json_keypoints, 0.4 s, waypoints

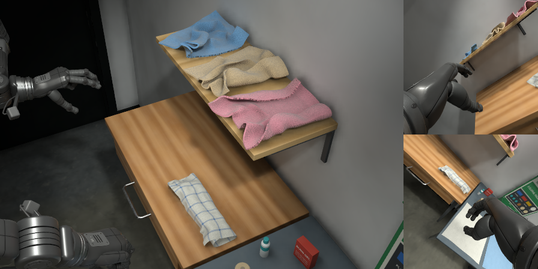R 379 -393 971, 1 0 -100, 98 18 1, 20, tips 15 29 124, 24 64 125, 6 65 125, -10 40 66, -21 39 60. L 476 110 1018, 69 -6 -72, -72 5 -69, 85, tips 15 3 125, 24 -96 126, 7 -97 125, -10 -40 66, -21 -39 60. Base. Camera 335 -906 1771, 32 66 -68, 89 -45 -1
{"right": {"points": [377.7, -392.8, 1090.9, 358.9, -396.4, 970.8, 398.5, -389.1, 971.1], "thumb": [15.4, 29.0, 124.5], "index": [23.9, 64.0, 125.2], "middle": [6.4, 64.6, 124.8], "ring": [-9.8, 40.1, 65.8], "little": [-21.4, 38.7, 59.8]}, "left": {"points": [393.3, 117.6, 1104.2, 438.5, 113.0, 981.5, 513.7, 107.3, 1054.0], "thumb": [14.8, 3.1, 124.6], "index": [23.8, -96.3, 125.7], "middle": [6.6, -96.8, 125.4], "ring": [-9.6, -40.0, 65.9], "little": [-21.5, -39.2, 59.5]}, "base": [0.0, 0.0, 0.000]}

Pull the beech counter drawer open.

{"right": {"points": [383.6, -394.8, 1088.2, 364.2, -398.2, 968.2, 403.8, -390.8, 968.3], "thumb": [15.4, 29.5, 124.5], "index": [23.9, 63.5, 125.2], "middle": [6.3, 64.2, 124.8], "ring": [-9.8, 39.3, 65.2], "little": [-21.1, 38.8, 59.5]}, "left": {"points": [399.1, 115.7, 1102.1, 443.8, 111.3, 979.1, 519.5, 105.4, 1051.7], "thumb": [14.8, 3.4, 124.9], "index": [23.8, -96.5, 125.6], "middle": [6.6, -96.4, 125.4], "ring": [-9.6, -40.0, 65.3], "little": [-21.1, -39.2, 58.7]}, "base": [-13.1, 5.1, 0.000]}
